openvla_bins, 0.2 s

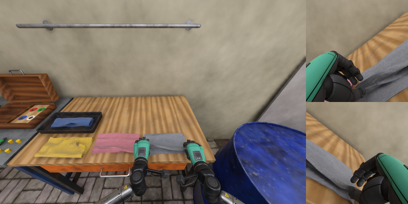R 186 263 575, 0 30 95, -2 -95 30, 10, tips 15 35 124, 22 60 126, 4 60 125, -13 60 122, -28 61 109. L -38 251 584, 0 31 95, 1 95 -31, 11, tips 15 -34 124, 21 -60 125, 4 -60 125, -13 -60 121, -28 -61 109. Base. Head 0 34. Camera 1390, 0 -79 -61

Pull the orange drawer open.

128 129 123 128 128 128 46 128 125 128 127 131 128 128 130 128 128 131 128 128 131 128 128 129 124 128 128 128 47 128 129 128 128 127 128 128 127 128 128 126 128 128 126 128 128 128 128 128 128
